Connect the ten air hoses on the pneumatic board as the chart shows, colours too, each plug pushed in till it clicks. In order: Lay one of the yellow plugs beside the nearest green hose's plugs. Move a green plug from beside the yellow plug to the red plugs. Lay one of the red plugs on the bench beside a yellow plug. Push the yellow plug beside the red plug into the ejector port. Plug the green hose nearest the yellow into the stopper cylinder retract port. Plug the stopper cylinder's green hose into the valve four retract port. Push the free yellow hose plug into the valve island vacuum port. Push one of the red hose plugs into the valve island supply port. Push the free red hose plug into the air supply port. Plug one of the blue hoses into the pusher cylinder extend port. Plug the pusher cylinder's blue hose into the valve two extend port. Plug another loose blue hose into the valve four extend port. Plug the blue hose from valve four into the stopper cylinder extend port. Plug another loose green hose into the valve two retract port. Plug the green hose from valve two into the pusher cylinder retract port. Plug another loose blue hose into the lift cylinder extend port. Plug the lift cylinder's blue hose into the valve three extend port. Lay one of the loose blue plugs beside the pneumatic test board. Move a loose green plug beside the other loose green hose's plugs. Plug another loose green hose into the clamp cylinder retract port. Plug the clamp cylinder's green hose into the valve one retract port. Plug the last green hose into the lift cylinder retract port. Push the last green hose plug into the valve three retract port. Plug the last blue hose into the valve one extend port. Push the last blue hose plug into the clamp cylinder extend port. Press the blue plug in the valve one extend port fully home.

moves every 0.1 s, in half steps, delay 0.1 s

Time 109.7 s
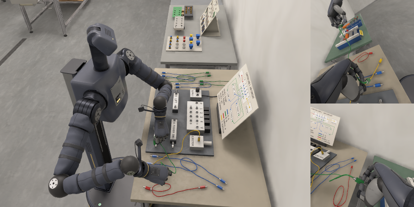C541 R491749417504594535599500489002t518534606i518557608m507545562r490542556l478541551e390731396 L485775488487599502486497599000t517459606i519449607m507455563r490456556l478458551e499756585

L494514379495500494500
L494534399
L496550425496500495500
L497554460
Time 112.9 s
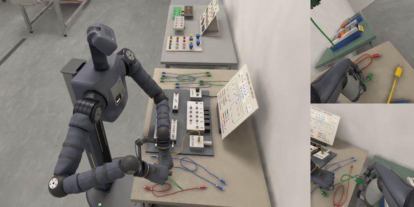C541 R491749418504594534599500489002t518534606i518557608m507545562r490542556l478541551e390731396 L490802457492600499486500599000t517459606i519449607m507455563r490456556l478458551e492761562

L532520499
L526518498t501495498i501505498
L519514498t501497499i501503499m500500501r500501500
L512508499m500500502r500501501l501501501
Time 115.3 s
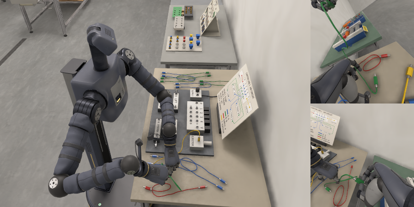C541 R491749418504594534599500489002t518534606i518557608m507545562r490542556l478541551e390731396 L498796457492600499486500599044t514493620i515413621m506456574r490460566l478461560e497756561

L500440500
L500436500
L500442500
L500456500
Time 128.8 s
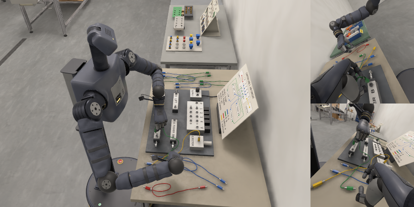C541 R499789459477597511522494597012t517528606i518566608m506544574r490541566l479539559e432755414 L485783518491599493485505599000t517463606i519445608m506456564r490457557l478459552e483751624

R492566503490478490500 L500500500
R496552501495490494500
R498528501
R500508500
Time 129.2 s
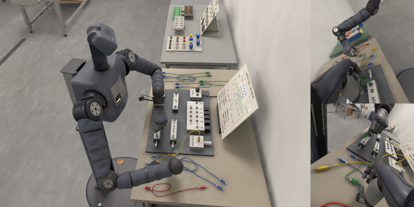C541 R498802459483598501507500600012t517528606i518566608m506544574r490541566l479539559e432757416 L485783518491599493485505599000t517463606i519445608m506456565r490458558l478459553e483751624

R500498500500500500500
hold
hold
R500500500
hold
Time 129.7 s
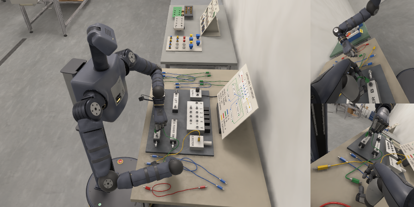C541 R498802459483599501507500600012t517528606i518566608m506544574r490541566l479539559e432757417 L485783518491599493485505599000t517463606i519445608m506456565r490458558l478459553e483751624

hold
R495504506500490500500 L503512500502500496500
R490508510500482500500 L507524500505500494500
R488516511500478500500 L504522499506500495500
R488524511500480500500 L502516499
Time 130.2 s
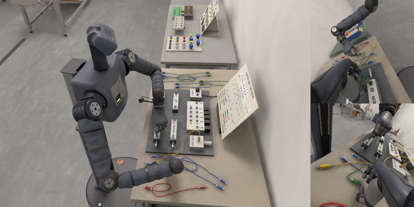C541 R496803460483599500499500600012t517528606i518566608m506544574r490541566l479539559e433757417 L486786518494600496485503599000t517463606i519445608m506456565r490458558l478459553e482752623

R493528508500488500500 L500512500
R497528502 L500510500
R500520500 L500510500
R500512500 L500510500
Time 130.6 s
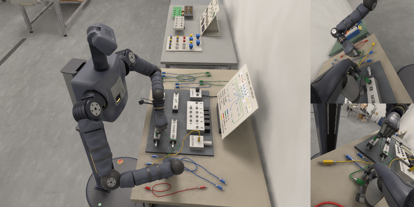C541 R495809461483599499491500600012t517528606i518566608m506544574r490541566l479539559e434758419 L486789518494600497485502599000t517463606i519445608m506456565r490458558l478459553e482753623

L498512501
L500514503t501496498i501504498
L500514503500500500500t501495498i501505498m500500499l501500499
Lr499499499
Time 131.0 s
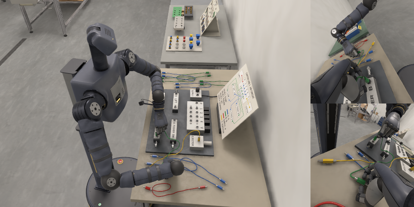C541 R495810461483599499491500600012t517528606i518566608m506544574r490541566l479539559e434759419 L486790518494600496485503599000t518462606i519445607m506456565r490458558l478459553e481753623

Lt501494497i501506497m500500498r499499498l500499499
Lt501493497i501507497l500499499
Lm500499499
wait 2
L498502501t501496498i501504498m500500502r500501502l501501501
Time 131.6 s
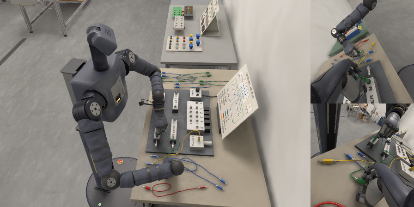C541 R495810461483599499491500600012t517528606i518566608m506544574r490541566l479539559e434759419 L486790518494600496485503599000t517462605i519445607m506455563r489457556l478458551e481753623

L498498501t500501500i500498500m500500504r501503504l501502505
L497496500503500498500t500505501i499494500m500501506r500502506l501502507
L497496500505500494500t500506501i499494500m500501508l500501504
L497496500506500491500i499495501r500500503l500500502
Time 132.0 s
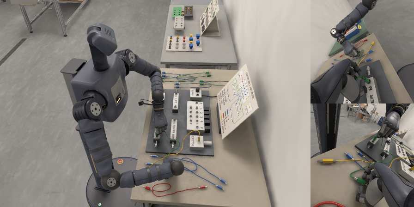C541 R495810461483599499491500600012t517528606i518566608m506544574r490541566l479539559e434759419 L485790518495600497485502599000t517464606i519442607m506455567r490460561l479460556e481754623

L496498501505498494500t500502500i500498500m500501504r500500502l500500502
L497498500502498496500m500500502r500500502
L497498500502500499500i500501500r500500502
Lm500500501r500500502
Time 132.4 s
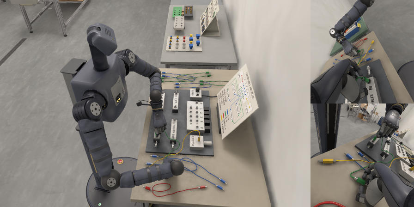C541 R495810461483599499491500600012t517528606i518566608m506544574r490541566l479539559e434759419 L485790518500600500484500599006t517468606i518438608m506456574r490460564l478461559e481755621

L500500500t500497500i500503500
Lt500498499i500502499
Lt500497500i500502500
Lt500499499i500502499
Lt501497498i501504498m500500497r500500497l500500498
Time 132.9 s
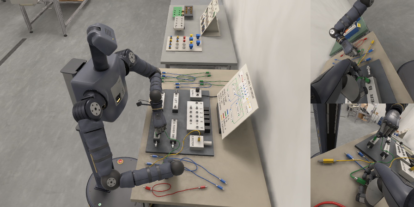C541 R495810461483599499491500600012t517528606i518566608m506544574r490541566l479539559e434759419 L485789518500600500485499599003t518466606i518440608m506457574r490460566l479460559e481755621

Lt500501500i500501500m500499500r501500500l500501500
Lt500499500i500502500m500500499r500500499l501500500
L500504500t500501501i500500501m500500502r500500501
L500506500t499498501i500503501l500500501
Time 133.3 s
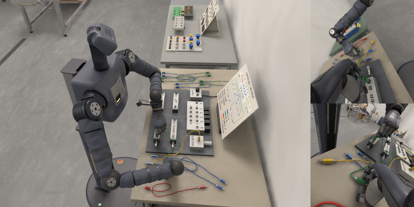C541 R495810461483599499491500600012t517528606i518566608m506544574r490541566l479539559e434759419 L485790518500600500485500599000t518465605i518442607m506456573r490460565l479461559e481755621

Lt500496501i501504501r500500501
Lt500499501i501505501
Lt500498499i500502499
L500504500t500495497i500504497m500500497r500500498l501500498
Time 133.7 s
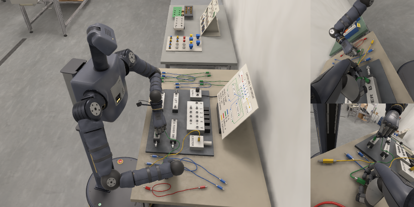C541 R495810461483599499491500600012t517528606i518566608m506544574r490541566l479539559e434759419 L485790518500600500485500599000t518464607i519445609m506457574r490460566l478461560e481755621

Lt501492496i501506496r500500497
Lm500500497r500500497l501500497
Lm500500497r500500497l501500497
Lm500500497r500500497
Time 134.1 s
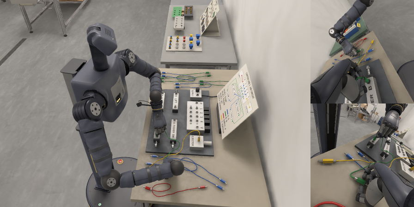C541 R495810461483599499491500600012t517528606i518566608m506544574r490541566l479539559e434759419 L485790518500600500485500599000t517463606i519445607m506456571r490460563l479461557e481755621

Lm500500497r500500497l500500498
Lm500500497r500500497l500500498
Rt501504500i500496500 L500504503t501492496i501507496m500500497l500500498
Ri500495500 L500512503m500500497r500499497l500499498
